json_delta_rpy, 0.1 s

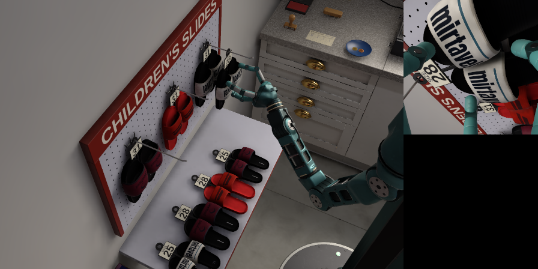R 422 -510 360, 82 -54 19, 56 66 -51, 99, tips 0 -56 153, 54 31 152, -48 28 152. Camera 637 563 1444, -6 -61 -79, -99 10 -1

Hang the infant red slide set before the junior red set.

{"arm": {"position": {"x": -12.7, "y": 10.0, "z": -1.8}, "rotation": {"roll": 0.6, "pitch": -0.1, "yaw": 0.0}}}
